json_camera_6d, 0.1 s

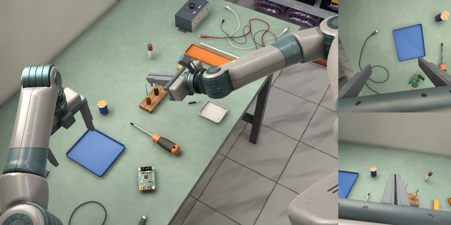R -54 -108 1196, -70 -11 70, 57 -68 46, 3. L -266 85 1058, 6 60 80, 61 -65 45, 128. Camera 1056, -6 -60 -80
{"right": {"position": [-0.054, -0.108, 1.196], "rotation": [-0.428, -0.725, -0.540, 0.569, -0.680, 0.462], "gripper": 0.003}, "left": {"position": [-0.266, 0.085, 1.058], "rotation": [-0.790, -0.457, 0.408, 0.609, -0.654, 0.448], "gripper": 0.128}}

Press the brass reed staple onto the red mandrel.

{"right": {"position": [-0.067, -0.115, 1.205], "rotation": [-0.297, -0.696, -0.653, 0.563, -0.681, 0.469], "gripper": 0.004}, "left": {"position": [-0.266, 0.085, 1.058], "rotation": [-0.790, -0.458, 0.408, 0.610, -0.655, 0.447], "gripper": 0.128}}
